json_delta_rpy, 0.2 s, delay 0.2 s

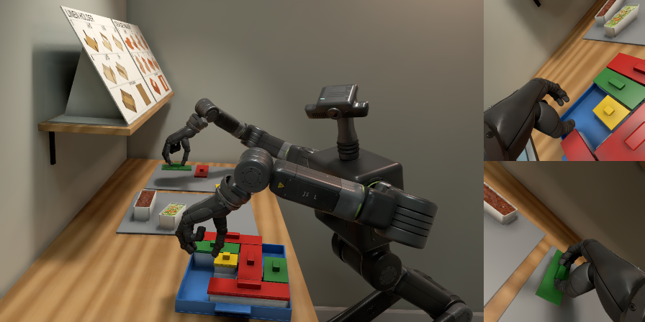R 534 -422 949, 0 0 -100, 98 -20 0, 27, tips 16 25 124, 24 66 125, 7 66 125, -10 43 56, -22 42 51. L 617 278 954, -2 -2 -100, -79 61 1, 36, tips 15 -21 124, 23 -72 125, 6 -72 125, -10 -41 63, -22 -40 56. Base. Camera 843 1067 1365, -34 -90 -25, -94 34 7

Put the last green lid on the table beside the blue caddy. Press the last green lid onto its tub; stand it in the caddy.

{"right": {"position": {"x": 14.1, "y": 46.8, "z": 0.7}, "rotation": {"roll": 0.3, "pitch": -0.4, "yaw": 4.2}, "grip": 0.11}, "left": {"position": {"x": 24.9, "y": 3.4, "z": -0.6}, "rotation": {"roll": 0.4, "pitch": -0.2, "yaw": -3.9}, "little": {"little_x": 0.8, "little_y": 0.1, "little_z": 1.4}}}
